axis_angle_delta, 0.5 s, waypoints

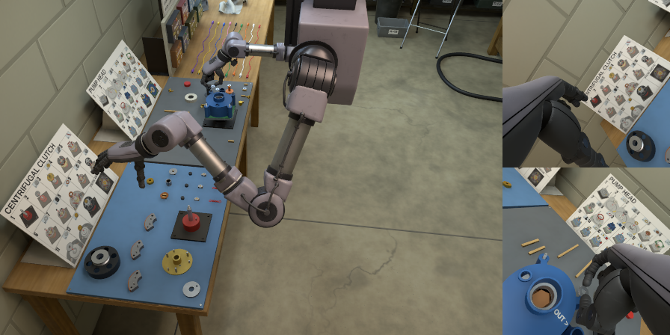R 452 -419 146, -1 1 -100, 96 28 0, 4, tips 15 33 108, 22 59 109, 5 44 64, -12 42 57, -28 39 52. L 523 386 388, 26 20 -94, -95 24 -21, 96, tips 15 12 123, 26 -105 124, 5 -106 125, -16 -106 122, -40 -102 103. Base. Camera 68 1139 1213, 10 -71 -70, -99 -13 0

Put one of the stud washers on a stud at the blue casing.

right position: 1.4 -1.8 -2.3; rotation: -0.07 -0.03 -1.00 6.3; gripper: 0.0; thumb: 0.1 0.4 -0.1; index: 0.0 -0.4 -0.2; middle: 0.0 0.0 0.0; ring: 0.0 -0.1 0.1; little: 0.0 -0.1 0.1
left position: 0.0 0.0 0.0
base: 0.0 0.0 0.0
